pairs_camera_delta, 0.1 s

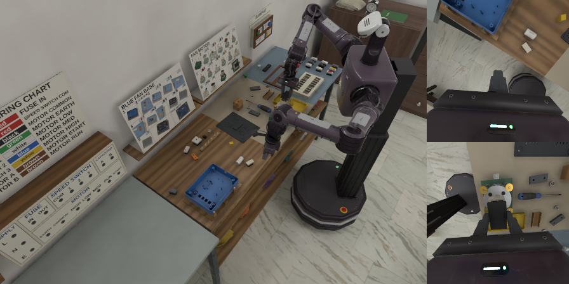R 438 -289 1838, 6 66 75, -78 -43 45, 39. L 253 74 1509, -14 67 72, 21 -69 69, 0. Base. Camera 1440, -6 -65 -76

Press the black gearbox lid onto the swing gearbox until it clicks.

R: position x=+1 y=+3 z=+4 rotation rx=-0.4 ry=-0.5 rz=-0.2 grip=-39 | L: position x=+0 y=+0 z=+0 | base forward=+0 left=+0 turn_left=+0.0
